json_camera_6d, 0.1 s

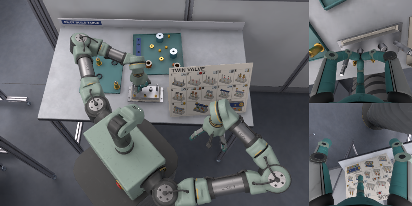R 240 137 1211, 2 46 89, -64 -68 36, 142, tips 0 -82 147, 71 41 147, -71 41 147. L -81 -87 1581, 2 45 89, 98 -19 7, 6, tips 0 11 132, 10 -5 132, -9 -6 132. Base. Camera 1436, -2 -45 -89
{"right": {"position": [0.240, 0.137, 1.211], "rotation": [-0.768, 0.576, -0.279, -0.640, -0.679, 0.360], "gripper": 0.142, "thumb": [0.000, -0.082, 0.147], "index": [0.071, 0.041, 0.147], "middle": [-0.071, 0.041, 0.147]}, "left": {"position": [-0.081, -0.087, 1.581], "rotation": [-0.198, -0.874, 0.443, 0.980, -0.185, 0.072], "gripper": 0.006, "thumb": [0.000, 0.011, 0.132], "index": [0.010, -0.005, 0.132], "middle": [-0.009, -0.006, 0.132]}, "base": [0.000, 0.000, 0.000]}

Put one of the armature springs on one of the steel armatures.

{"right": {"position": [0.240, 0.137, 1.211], "rotation": [-0.768, 0.576, -0.280, -0.640, -0.679, 0.360], "gripper": 0.142, "thumb": [0.000, -0.082, 0.147], "index": [0.071, 0.041, 0.147], "middle": [-0.071, 0.041, 0.147]}, "left": {"position": [-0.081, -0.087, 1.581], "rotation": [-0.198, -0.874, 0.444, 0.980, -0.185, 0.072], "gripper": 0.004, "thumb": [0.000, 0.011, 0.133], "index": [0.009, -0.005, 0.132], "middle": [-0.008, -0.006, 0.132]}, "base": [0.000, 0.000, 0.000]}
